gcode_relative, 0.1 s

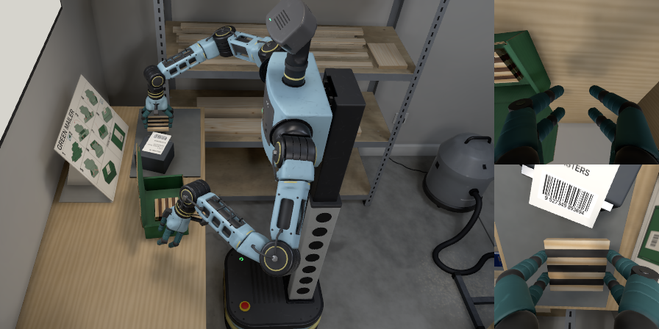R 496 -363 86, 0 0 -100, 100 6 0, 78, tips 18 -47 131, 19 48 131, -19 47 131, -19 -47 131. L 432 237 125, 42 0 -91, 0 100 0, 35, tips 19 25 131, 19 -26 131, -19 -25 131, -19 26 131. Base. Camera 320 1122 1324, -10 -70 -70, -100 7 6

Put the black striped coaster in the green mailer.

T1 G91 G1 X-1.0 Y1.3 Z8.5 A0.0 B0.0 C3.2 S63.0
T2 G91 G1 X0.0 Y0.0 Z0.0 A0.0 B0.0 C0.0 S35.2
